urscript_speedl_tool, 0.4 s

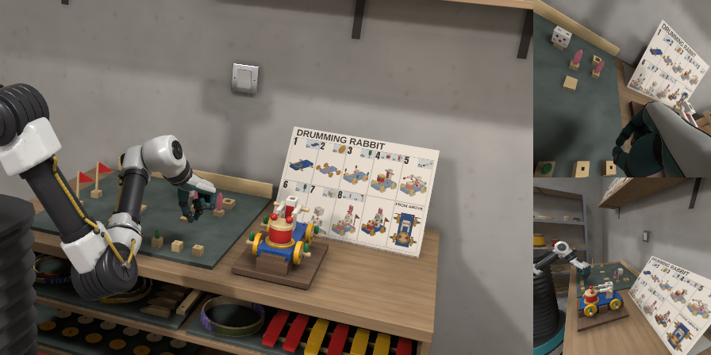R -126 589 1398, 4 100 5, 67 -7 74, 0, tips 16 38 121, 17 54 122, 6 43 72, -10 40 64, -21 39 58. Base. Camera 690, 3 32 95, 100 -9 0

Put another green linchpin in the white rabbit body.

speedl(in_tool([0.116, -0.093, 0.045, 0.02, 0.05, -0.72]), a=5)
rq_move(227)
set_thumb([0.000, 0.000, 0.000])
set_index([0.000, 0.000, 0.000])
set_middle([0.001, 0.000, -0.002])
set_ring([0.000, 0.000, 0.000])
set_little([0.000, 0.000, -0.002])
set_base([0.000, 0.000, 0.000])
